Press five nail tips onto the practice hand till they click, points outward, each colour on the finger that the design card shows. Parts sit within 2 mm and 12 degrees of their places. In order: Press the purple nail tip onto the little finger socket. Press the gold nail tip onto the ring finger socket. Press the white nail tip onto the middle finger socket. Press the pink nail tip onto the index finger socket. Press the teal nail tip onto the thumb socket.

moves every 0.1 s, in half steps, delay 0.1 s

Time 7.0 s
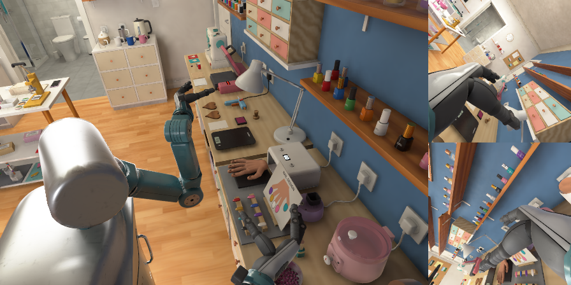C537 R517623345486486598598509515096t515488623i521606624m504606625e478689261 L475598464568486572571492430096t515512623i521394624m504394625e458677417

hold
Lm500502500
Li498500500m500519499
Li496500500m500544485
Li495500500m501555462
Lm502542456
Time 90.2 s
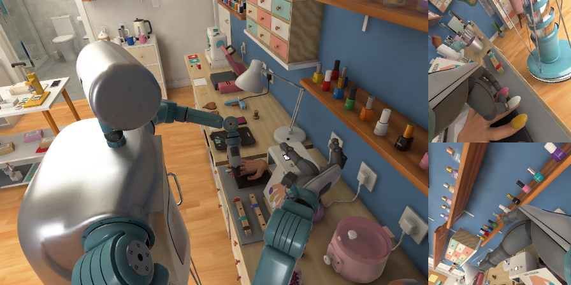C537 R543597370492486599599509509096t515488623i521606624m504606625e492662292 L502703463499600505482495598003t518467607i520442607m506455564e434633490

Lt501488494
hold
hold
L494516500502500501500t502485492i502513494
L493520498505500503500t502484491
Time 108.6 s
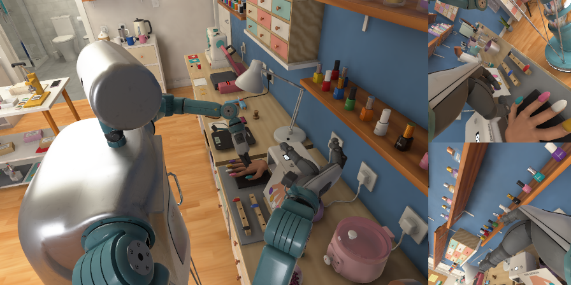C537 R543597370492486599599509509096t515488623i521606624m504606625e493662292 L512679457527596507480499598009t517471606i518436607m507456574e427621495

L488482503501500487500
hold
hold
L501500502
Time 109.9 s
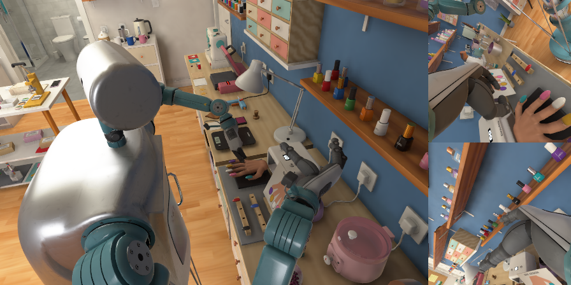C537 R543597370492486599599509509096t515488623i521606624m504606625e493662292 L510676458535594507480500598009t517470606i518436607m507456574e424615496

done
